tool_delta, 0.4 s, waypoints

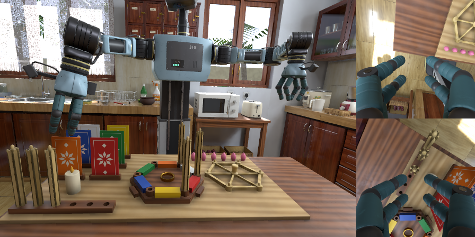R -277 117 421, -22 97 -13, -55 -1 83, 26, tips 19 -21 131, 19 21 131, -19 21 131, -19 -21 131. L 469 43 746, 0 100 0, -97 0 -23, 32, tips 19 24 131, 19 -24 131, -19 -24 131, -19 24 131. Base. Camera 347, 1 20 98, 100 -4 0

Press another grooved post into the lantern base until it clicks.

R493498569501501500499t500500500i500499501m500500499r500500500 L500500500500500500501t500500500i500499500m500499500r500500500 B500500500
